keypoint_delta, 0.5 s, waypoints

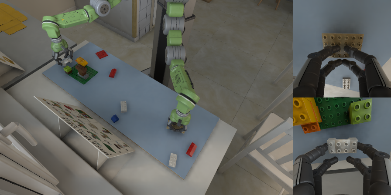R -481 868 908, -1 100 0, -68 0 -73, 58, tips 19 -36 147, 18 38 147, -18 18 144, -18 -18 144. L 201 862 441, 0 100 0, 96 0 -28, 7, tips 18 11 146, 18 -12 146, -18 -6 144, -18 7 144. Base. Camera 919, 5 81 58, 100 -6 0

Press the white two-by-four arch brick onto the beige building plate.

R556501574489500489511500512t500520495i500471493m500493497r500507497 L500500500493499502507499499t500493497i500510496m500504498r500496498 B500500500
